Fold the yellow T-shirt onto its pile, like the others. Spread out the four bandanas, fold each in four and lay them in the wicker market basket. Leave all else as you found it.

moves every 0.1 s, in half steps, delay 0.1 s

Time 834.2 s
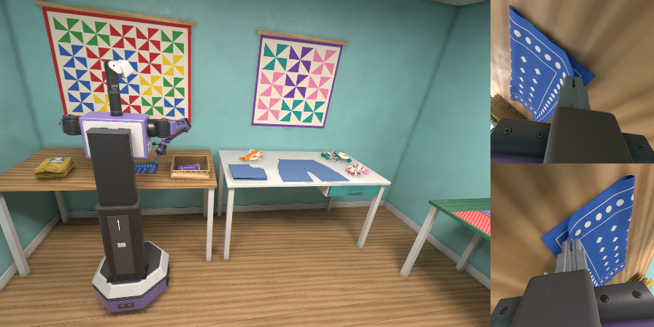C523 R331710708470585457495454411002e397616682 L250709699544585471463546580002e214619644

hold
hold
R500502502498500500500 L498502500500498500500
R501506504 L499506504
R501512506498502500500 L498512507500496498500
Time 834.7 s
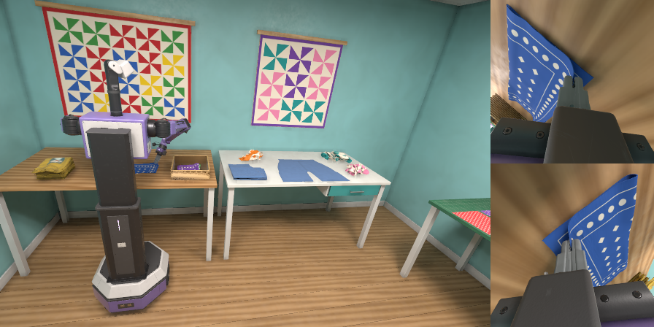C523 R331710708470585457495453412002e396617682 L250710700544585471462547580002e215620645

R501514506498504500500 L500516508498496499500
R501516506 L498518509498496499500
R501516506498504500500 L500518508
R501514506 L500514506500496500500
R501512506498502500500 L499512504
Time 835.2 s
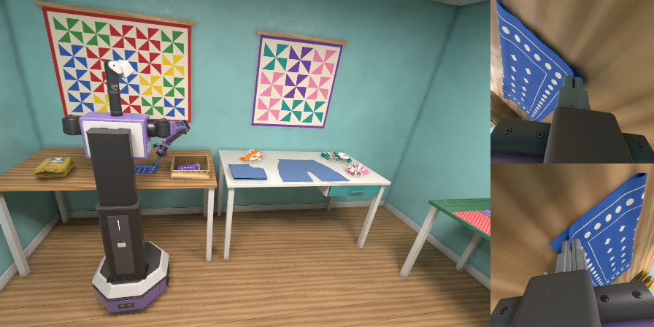C523 R331714710468584456493452413002e394619682 L250714702546584471461548578002e218623646

hold
hold
hold
R500498500500500500516 L500498500500500500516
R500496500 L500494500
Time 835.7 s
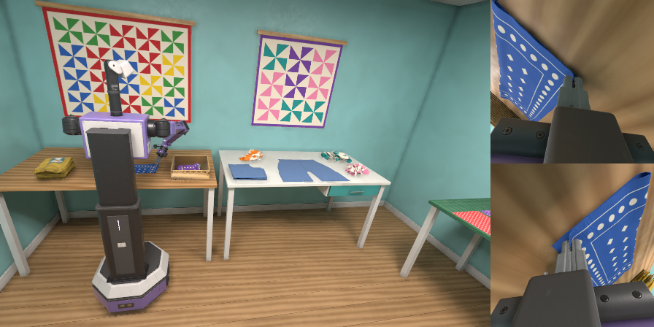C523 R331715710468584456493451413002e393621682 L250715702546584472460548578002e219624646

R500494500 L500492500
R500496500
L500496500
hold
hold
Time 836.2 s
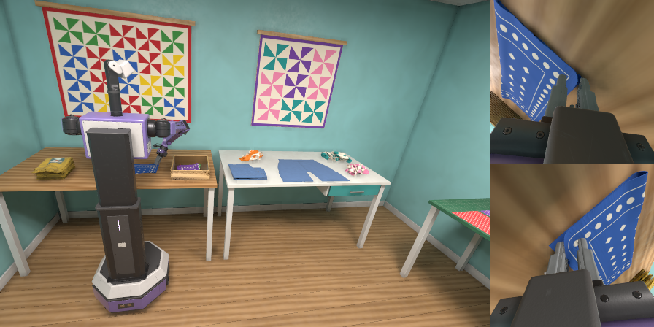C523 R331714710468584456493451413018e394620682 L250714702546584472460548578018e218623646

hold
R503498503 L499500502
R506496509 L495498503501500504500
R510492516 L491494506504502507500
R514488521 L487490507507504511500
R514482523 L487482507510508514500
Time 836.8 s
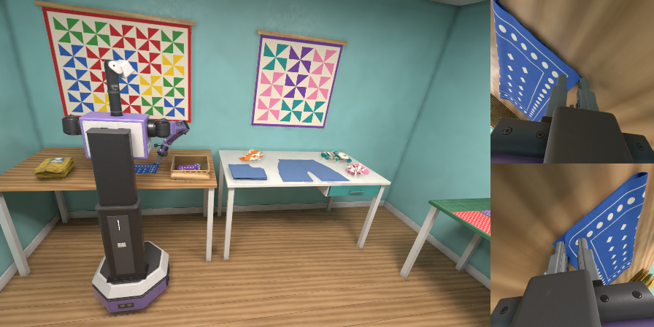C523 R332713712468584456493451413018e394620682 L249713703543586472459546579018e218623646

R513474519 L489474507513512517500
R510468514 L493464504515518517500
R507464511 L496460501515522517500
R503462505 L502456500512522515500
R503464503 L504458499510520514500
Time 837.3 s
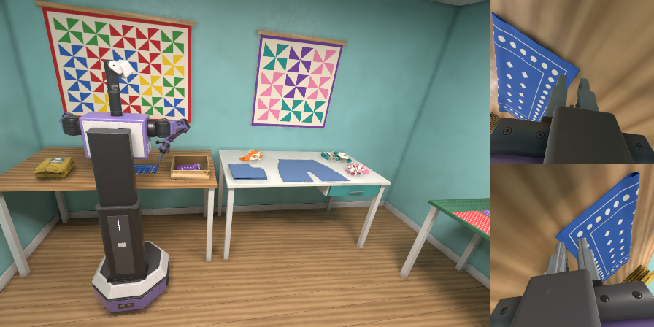C523 R334706716468584456493451413018e395616683 L247705704528593478465532588018e214613645

R502474501 L504470499507514511500
L502484500
hold
hold
hold
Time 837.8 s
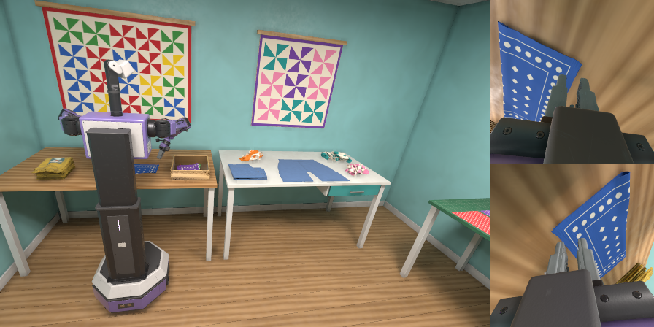C523 R335703716468584456493451413018e396614683 L248702704522595479469527591018e213609645

R498498499503504495500 L524494490502516501500
R497496497506506492503 L547486482505532503503
R497494497510510489500 L564478476507544504500
R499494496512510489500 L566478475507546504500
R498494499512510489500 L565480473507546504500
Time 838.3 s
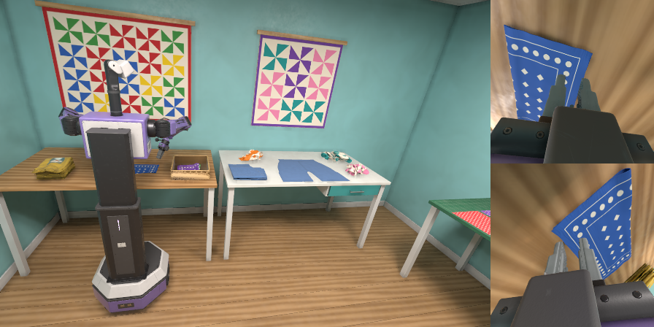C523 R334702716471587461486456411021e398611682 L257699700515596478489523597021e215605646

R498494499510510489500 L564482476507544504500
R498496499510510489500 L562484476507544504500
R498496499510510489503 L562484478507544504503
R498498499510510489500 L564486476507546504500
R498498499512508489500 L562488478508546506500
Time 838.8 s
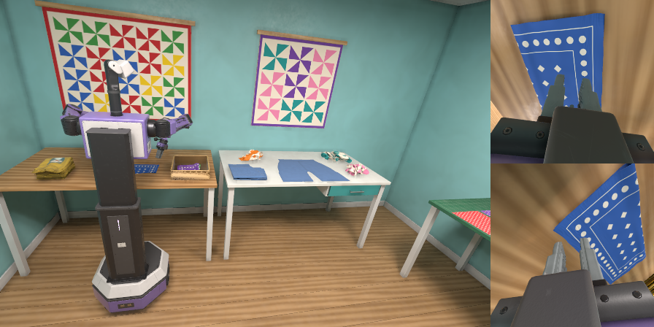C523 R334701716475592469476464410024e399608682 L269696695506598480519519596024e219601649

R498500499512508489500 L560492477507546504500
R498498499510508489500 L559494479507546504500
R500500498508510490500 L559498479507546502500
R500500498506510490503e488480503 L561500478507546502500
R499500496506510490500 L560500477504546501500
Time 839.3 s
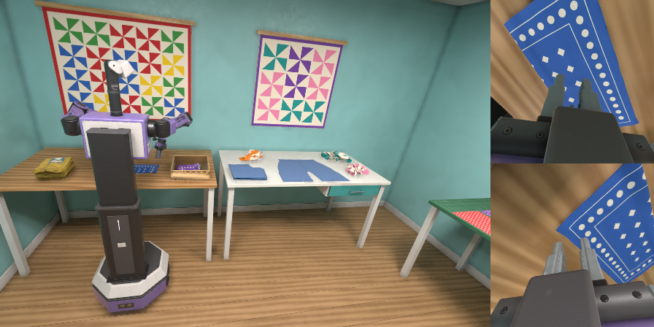C523 R333701715481596478468473409024e399604682 L283694690496599485551514585024e227598653

R498500499506508492500 L560500477504546501503
R497502497504508493500 L561502478504546499500
R497502497504508493500 L561502478504546499500
R497502497504508491500 L559502479504546499500
R498502499504508491504 L559502479504546499500
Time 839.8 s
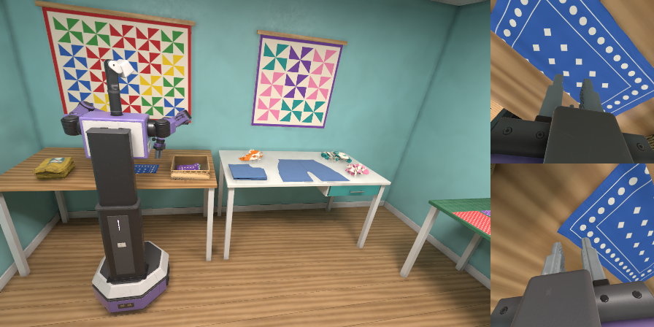C523 R333701715486597483460478411027e397601683 L296694686492599491578512562027e236596657

R498502499504508493500 L559502479506546500500
R499502496504508493505 L559502479504546501500
R499502496504508493500 L557504481504546501500
R500502498504508491500 L555504482504546499503
R498502499504508491500 L553504482504546499500
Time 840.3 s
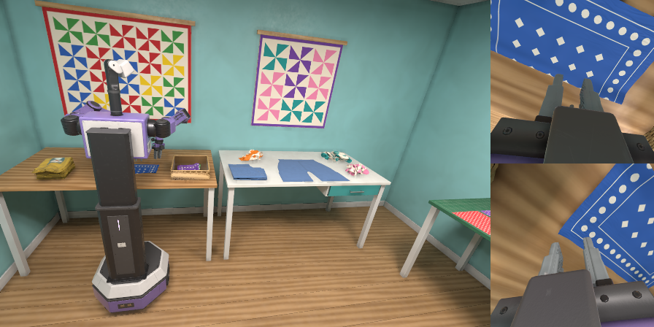C523 R333702714491599486453484413032e395599683 L309695681489599498594511531027e247596660

R498502499504508493500 L551504483504546499500
R498502499504508493500 L550506485504546499500
R500502498504508493503 L550508485504546499500
R499504496504508493500 L550510485501546498500
R497506497503506495500 L548512486501546498500
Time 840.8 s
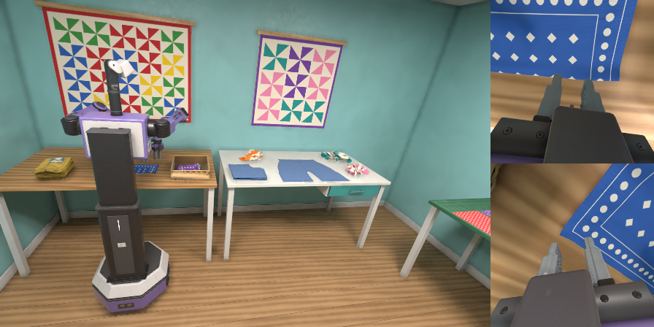C523 R332702714496599490447489416035e392598684 L320697678490599504599510497030e256596661

R497506497501506496500 L546516486500546498500
R497506497501506496500 L544520487500546498500
R497508497501504496500 L545524489500546498500
R497510497501504496500 L542526487499544496500
R498508499501504496500 L539524490501540496500
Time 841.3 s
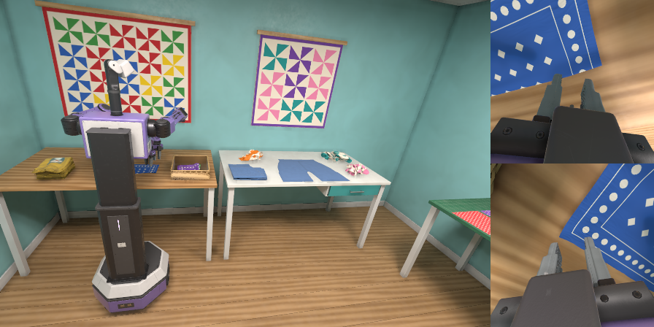C523 R332704713499600491443492418035e389597684 L330701675493600507592509462030e264599661

R500506498 L531522492500534498500
R500504498501504498500 L523516494500528498500
R500504498 L517512496500520498500
hold
L504504499500504500500
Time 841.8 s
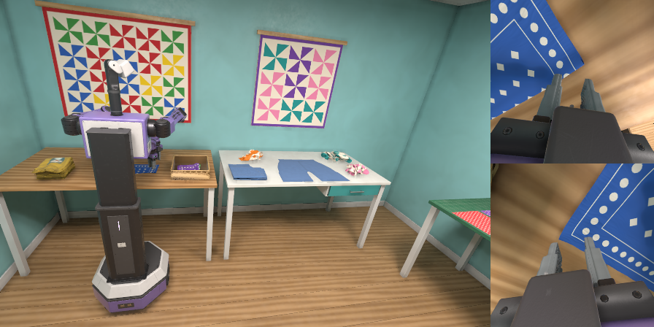C523 R331705713501600492441494420035e388598684 L336705673497600508581507442030e269602660

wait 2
R500500500
hold
R500504502 L502502501
R503508503502500501500 L505508505
R503516505 L508516508499500502500
R505522505503500503503 L511522512
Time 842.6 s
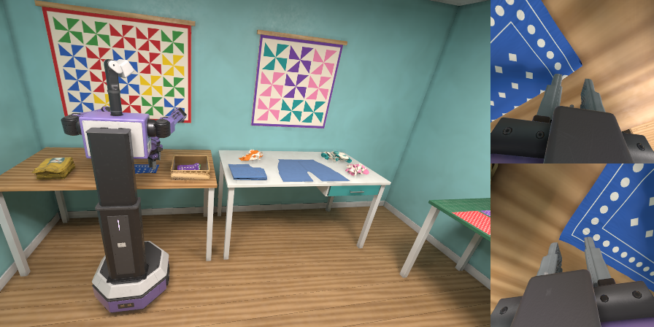C523 R331706713501600492441494420035e388599684 L337706673497600508581507442030e270603660

R503530505503500505500 L513530511497498503500e522536497
R503536505505500505500 L511536512497498503500e516548496
R503536503505500505500 L506538509497498503500e509550496
R500532502 L503534505499498502500e511538495
R500528500 L499528502e507526496
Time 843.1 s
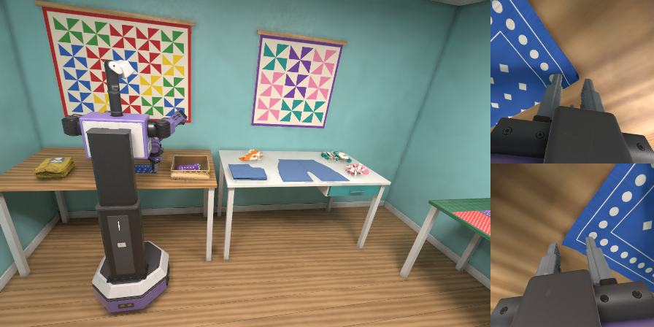C523 R332713714497600496441495419038e388604685 L339713676494600505581508442030e274613659

R498520500 L498520500e501522498
R500512500
L500506500
hold
L500500500
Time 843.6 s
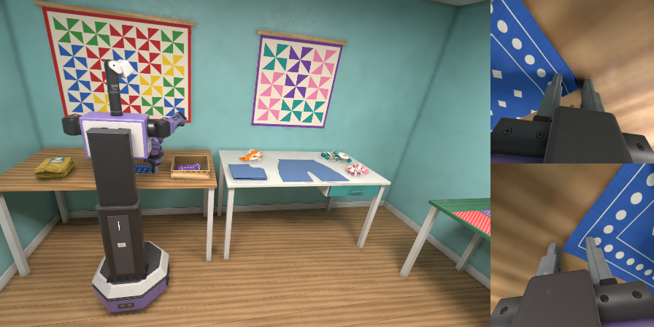C523 R332717714497600496441495419038e388606685 L339716676494600505582508443030e274615659

hold
hold
L500502500
L500504500
L500506500
L500506500
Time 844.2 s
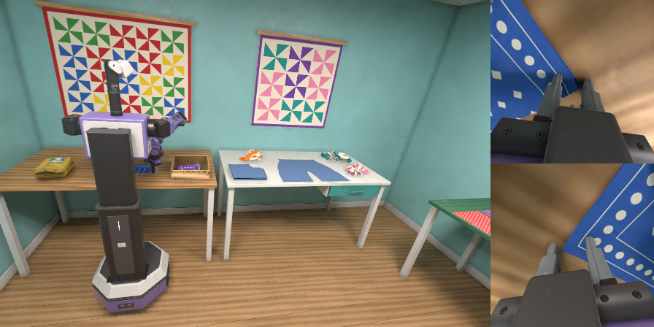C523 R332717714497600496441495419038e388606685 L339717676494600505582508443030e274616659

L500508500
L498508500
hold
L498506500500500500496
L498506500500500502500
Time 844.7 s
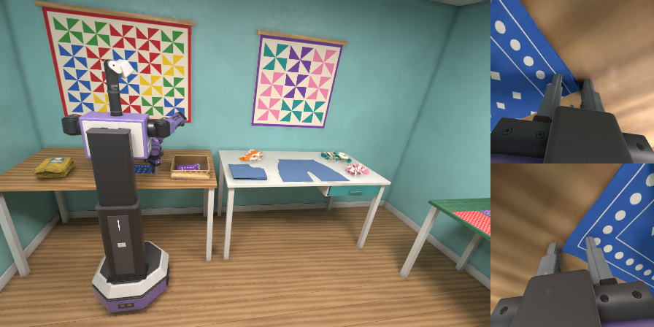C523 R332717714497600496441495419038e388606685 L339717676494600505582507443026e274616659

L495504503500500502494
L493504504
L493504506500500500497
L493504506497500495500
L493504506493500489495
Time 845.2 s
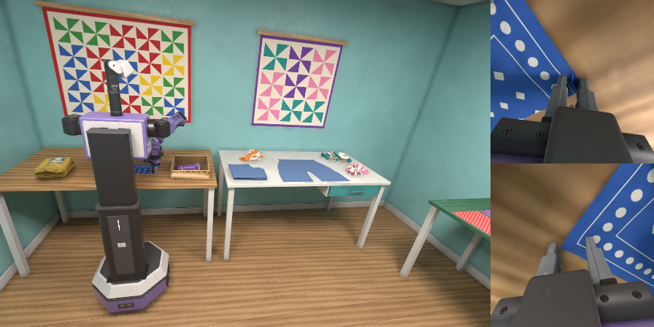C523 R332717714497600496441495419038e388606685 L339717677494600505582508443017e274616659

L493504504490500486500
L493506504488500485494
L491506504490500486494
L491506506493500489500
L491508504497500495495
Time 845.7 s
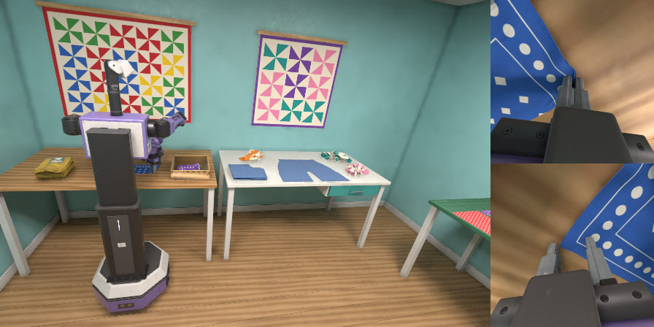C523 R332717714497600496441495419038e388606685 L337717678504600498582496443003e267618660

L495508503
hold
L497506503
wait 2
L497506503512498505500
L497504503524498513500
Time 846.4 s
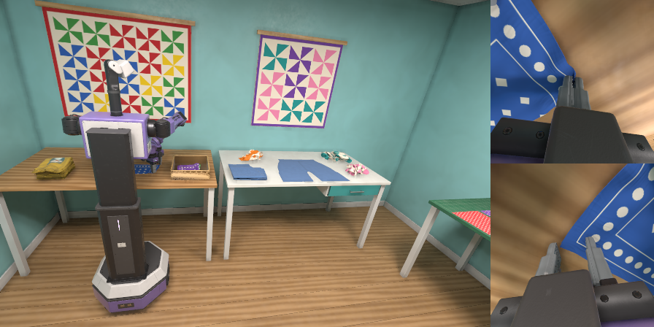C523 R332717714497600496441495419038e388606685 L337717678506600497582494442002e265618660

L496502501533498516500
R500500500 L498500500533498516500e532480498
L498500500523498511500
hold
hold
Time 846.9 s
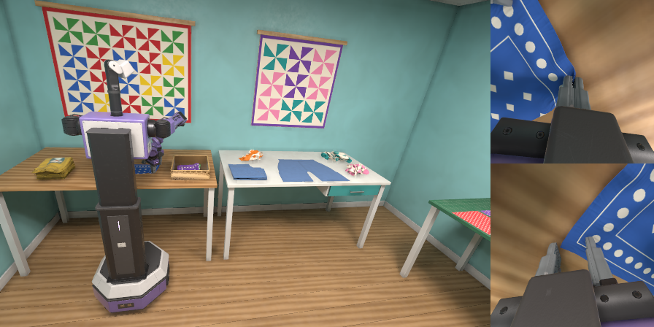C523 R332717714497600496441495419038e388606685 L337717678496598517582513444002e271614660

hold
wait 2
R500504500
R500506500
R500510500
R500510500
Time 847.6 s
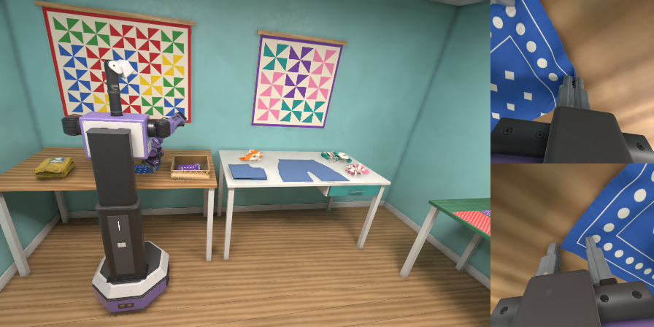C523 R332717714497600496441495419038e387606685 L337717678496598517582513445002e271614660

R500512498
hold
R500510500
R500508498498500500496
hold
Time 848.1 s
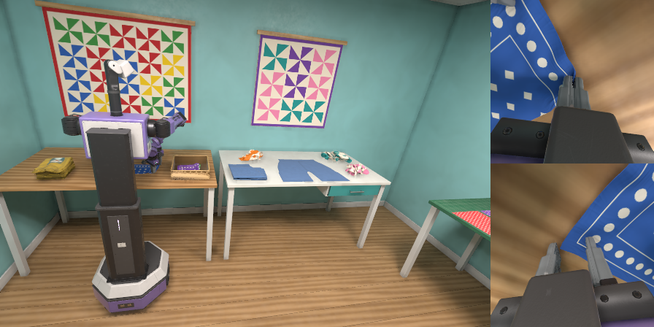C523 R332717714497600496441495419038e387606685 L337717678496598518582514445002e271614660

R497508497498500500495
R497508495
R497508495498500500495
hold
R497510495498500500497
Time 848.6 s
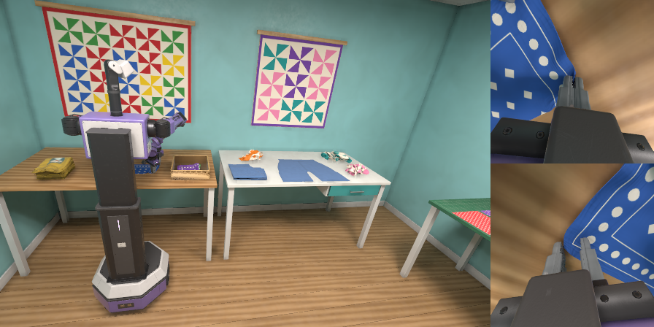C523 R332717713496600495441494419024e387607685 L337717678496598518582513445002e271614660

R497508495500500500500
R499508494501500498496
R499508494509500494500
R499508496515500488496
R499508494521500484500
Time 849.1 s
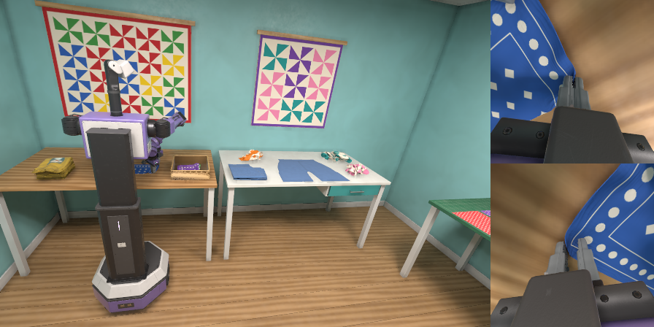C523 R331717712499600499441498419014e386605685 L337717678496598518582513445002e271614660

R499508494522500482497
R499510494519500485500
R499510494515500488495
R499512494508500492495
R499512494
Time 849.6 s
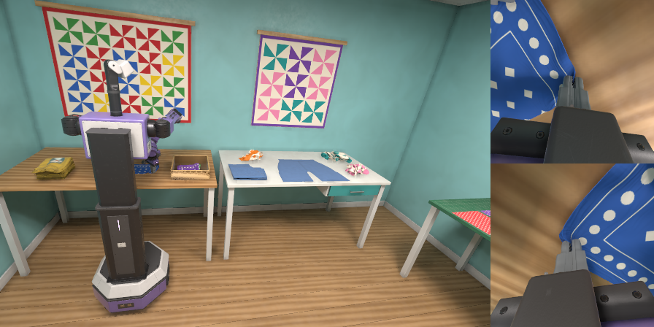C523 R330717712508599512441514420002e379601685 L337717678496598518582513445002e271614660

R499510494501500498495
hold
hold
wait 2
R499500496
R500500492498500500500
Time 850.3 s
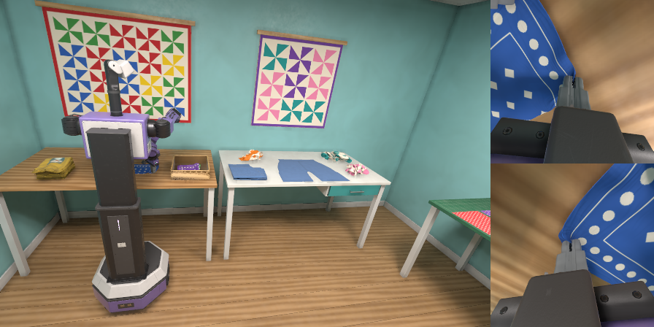C523 R330717711509599514442516420002e378600685 L337717678496598518582514445002e271614660

R499502488496500501500
R498506486496500501500
R499506488496500501500
hold
hold
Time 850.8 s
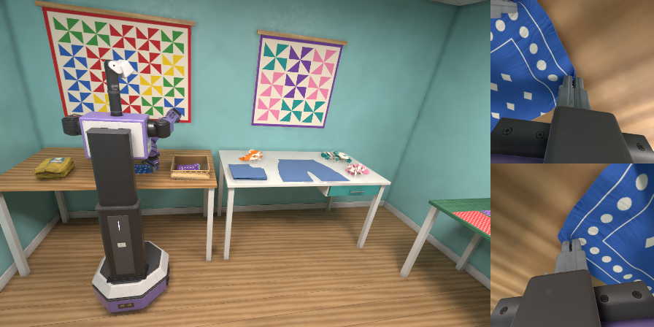C523 R329717709508599512442514420002e378600685 L337717678496598518582513445002e271614660

hold
R503504503500500500510
R506502507500500500520
R509500510
R509502510500498500510
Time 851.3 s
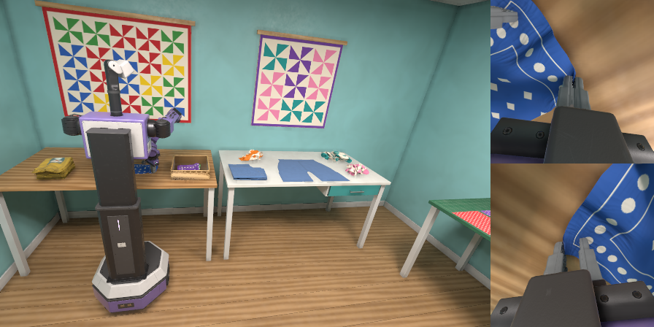C523 R330716709507599511441513420022e379600685 L337717678496598518582513445002e271614660

R512500514
R510500514500500498510
R510498514
R509496512
R506494509500500500500
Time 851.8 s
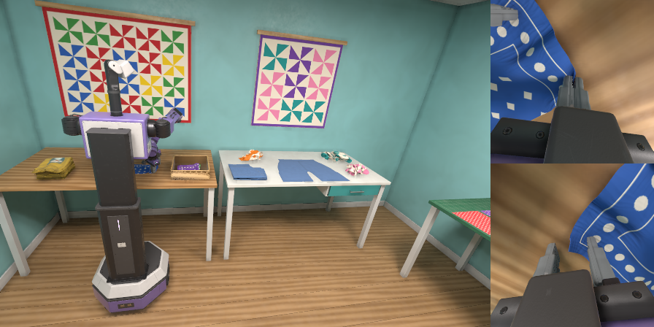C523 R332716712508599511442513420041e380600685 L337717678496598517582513445002e271614660

R503490505
hold
hold
hold
hold
R500500498495500503500
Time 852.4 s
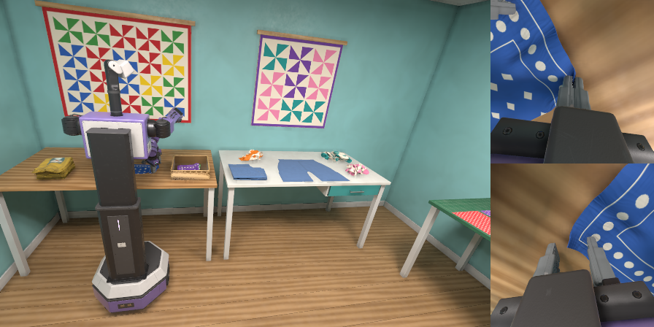C523 R332715713508599511442513420041e381599685 L337717678496598517582513445002e271614660

R501502496488500509495
R500506492479500516500
R499508490474500519500
R498510492479500516500
R499510496488500509500
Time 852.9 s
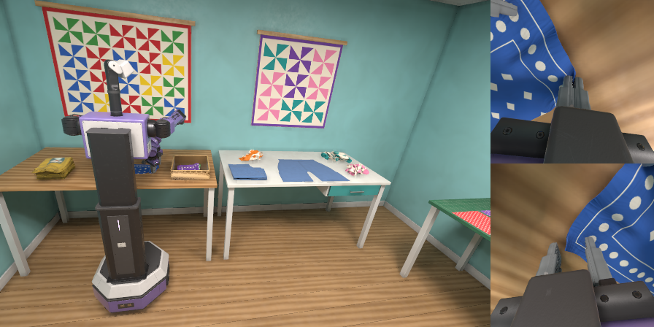C523 R332716711498600497441496419036e388603685 L337717678496598517582513445002e271614660

R498508499
hold
hold
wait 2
R500502500
R500506500
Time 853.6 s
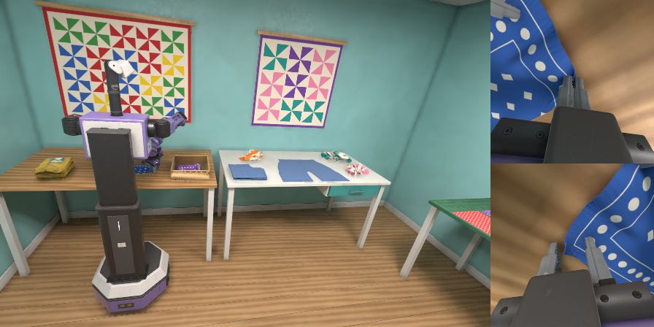C523 R332717711496600495441494419036e388605685 L337717678496598517582513445002e271614660

R500510500
R500510500
R500510500
hold
hold
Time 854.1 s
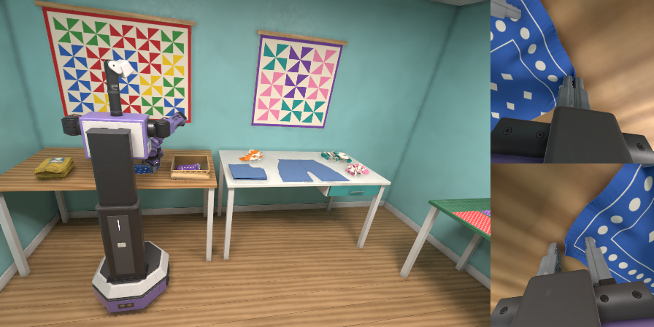C523 R332717711497600496441495419036e388605685 L337717678496598518582514445002e271614660

R500508500498500500495
R500508498
R497508497497500503496
R497508495
R496508493497500503493
R494508493495500503500
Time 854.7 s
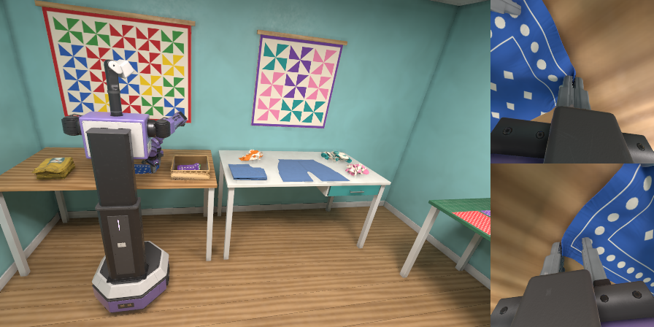C523 R332717711496600495441494419028e388605685 L337717678496598518582514445002e271614660

R494506493495500503497
R494508491
R494508491497500503497
R493508489498500500500
R493506489500500500495
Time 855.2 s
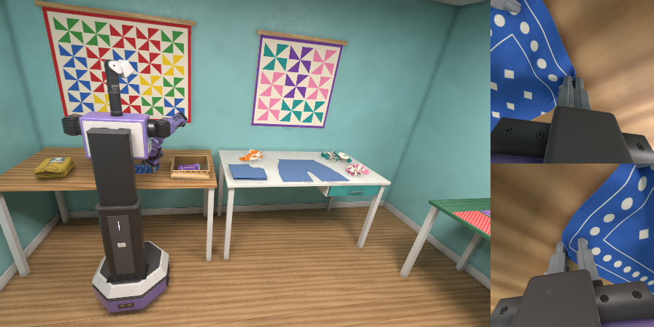C523 R331717710494600493441491420017e389606684 L337717678496598517582514445002e271614660

R493506489505500495500
R496506493512500491497
R497508495515500488500
R497508495517500487495
R496508493514500490500
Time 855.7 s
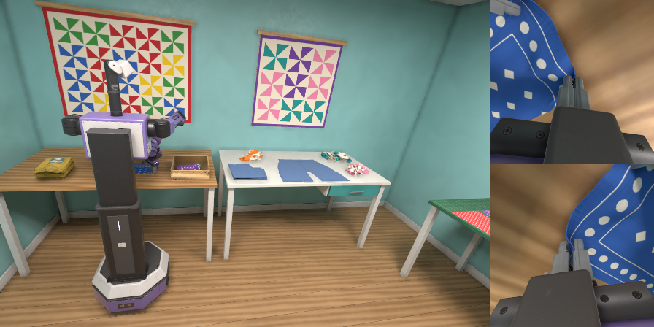C523 R330717709499600499441498419008e386604685 L337717678496598518582513445002e271614660

R496508493510500491500
hold
R499510494503500497500
hold
hold
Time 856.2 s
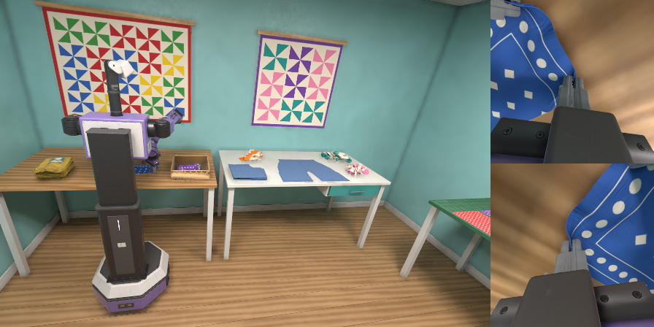C523 R330717708504600507441508420003e381601685 L337717678496598518582513445002e271614660

hold
R500506498494498501500 L499500502
R498504500488498503500 L499496502496498501500
R495498505481498507500 L496490501494498501500
R493488506477500508500 L492484500492496500500
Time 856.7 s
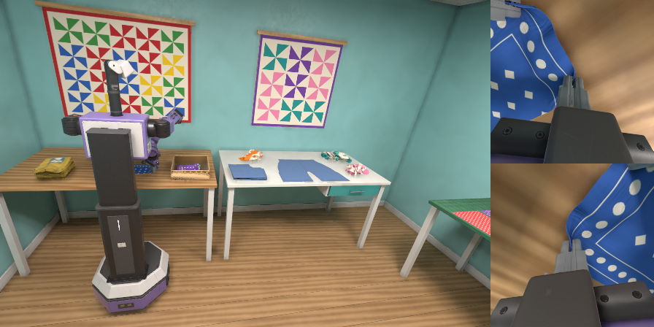C523 R330717708504600505442506419003e382602685 L336717678496598517582513445002e271614660

R487474505477506506500 L483472496495492497500
R478460503480512501500 L474460494499486494500
R469452500485516498500 L465450490504484493500
R460446496490518494500 L458448490506484492500
R455446495496520491500 L456448490508482492500
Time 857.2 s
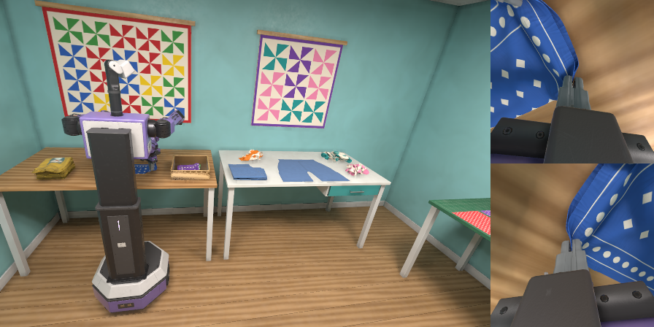C523 R325710709501599488436491423003e382602685 L332709677498599515587509451002e262607661

R453446493497522488500 L456448490510480491500
R455446495497526488500 L456446490510476491500
R458444496497530488500 L458444488510474491500
R458446496499534488500 L456446489510470491500
R456448497501536487500 L456450489512468491500
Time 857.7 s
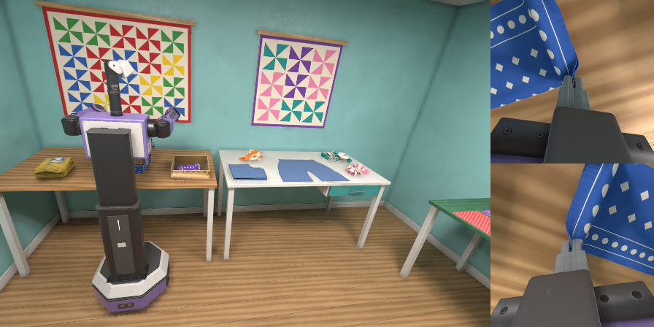C523 R316698708506599485422495437003e374596684 L322697675502597523594506467002e249597660

R450458496501538489500 L451458488512464491500
R445468495500538492500 L445468487510462491500
R441478494498540492500 L441478486508458492500e447490485
R443484494499540494500 L441486486508460492500e442496484
R450490496499534494500 L449492486506466492500
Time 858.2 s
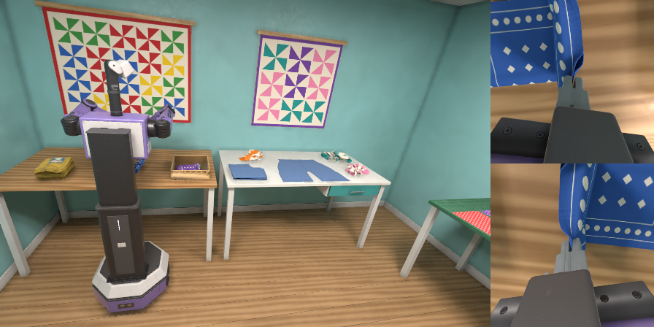C523 R305690706509598482409501459003e366595683 L312689673501595531600501492002e240593657

R460494498499526496500 L460496488505474495500
R475498500 L475498492501484496500
R490500502502508500490
hold
hold
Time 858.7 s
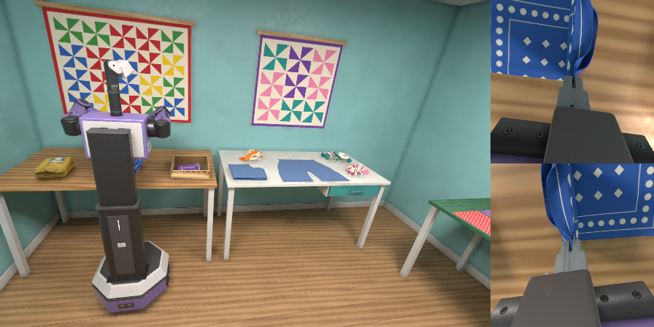C523 R297689705509597479403504477002e359597682 L303687672500594535599496510002e232593655

hold
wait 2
R503500505
L503504497 B500500502
R506500507 B500500504
R505500505 L505502497 B501500506
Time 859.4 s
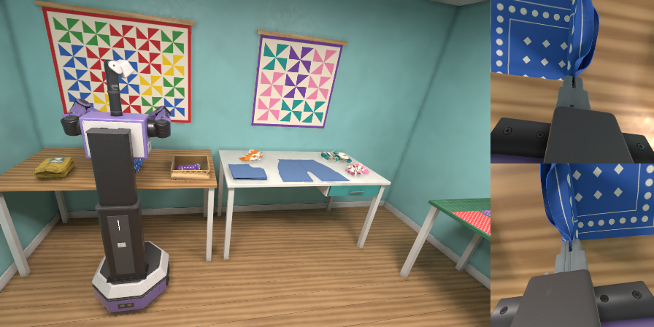C523 R297689705509597479403504477002e359597682 L303687672500594535599496511002e232593655

R507500504 L505502497498502500500 B501500508
R509500504502502500500 L507502496 B501500510
R514502505502504500500 L509502496498504500500 B500500512
R520500505 L514502497498506500500 B501500513
R524500506502504501500 L517502496498506500500 B501500515
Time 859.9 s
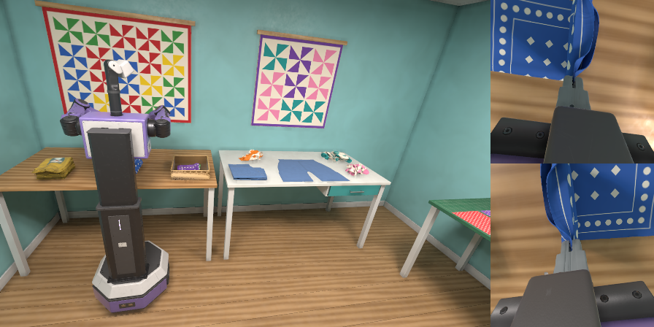C523 R295689705509597479403504475002e357596684 L302687671499594535599497513002e230593652

R527500508502506501500 L520502497498506500500 B502500517
R529502507500506502500 L522502498498506500500 B501500519
R531502509500506500500 L523502500498508500500 B501500520
R535500508502508500500 L527502499498508500500 B501500520
R539500509502510500500 L529502499498510500500 B502500521
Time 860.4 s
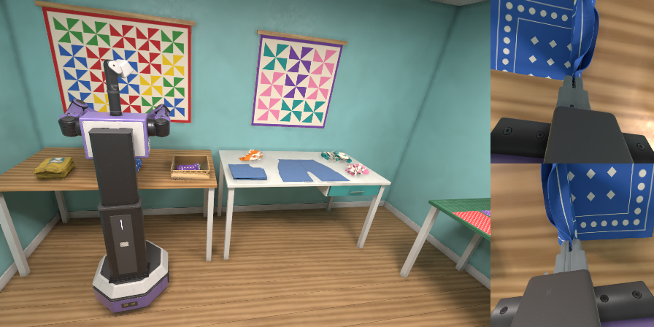C523 R293689704509597479404503473002e356595688 L300687671498594535599497514002e230593649

R542500510502510500500e536482505 L531502498498510500500 B502500523
R544502511500508500500e536484505 L533502500498510500500 B502500524
R546500509502508500500 L533502500498510499500 B502500525
R546500509502510501500 L535502499498512499500 B502500525
R548500510502512501500 L535502499498512499500 B502500525
